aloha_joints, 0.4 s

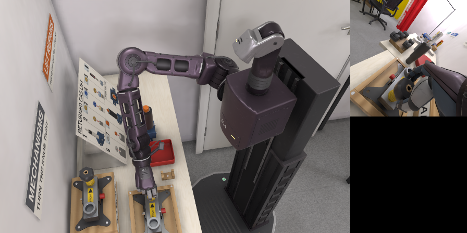R joints 111 20 -147 113 47 -1 48, 419 -3 134, 1 0 -100, 20 98 0, 46, tips 13 7 104, 20 66 105, 5 66 105, -8 34 55, -18 33 50. Torso joints 682. Base. Camera 541 494 1190, -25 -57 -78, -91 42 -1
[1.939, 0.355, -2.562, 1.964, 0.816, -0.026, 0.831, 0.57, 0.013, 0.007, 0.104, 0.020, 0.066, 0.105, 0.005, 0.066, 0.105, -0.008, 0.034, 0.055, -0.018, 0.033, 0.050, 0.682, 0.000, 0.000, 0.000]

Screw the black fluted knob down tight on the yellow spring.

[1.784, 0.517, -2.318, 2.055, 0.769, -0.387, 0.938, 0.36, 0.015, 0.040, 0.097, 0.018, 0.049, 0.102, 0.005, 0.051, 0.100, -0.008, 0.034, 0.051, -0.017, 0.033, 0.046, 0.682, 0.000, 0.000, 0.000]
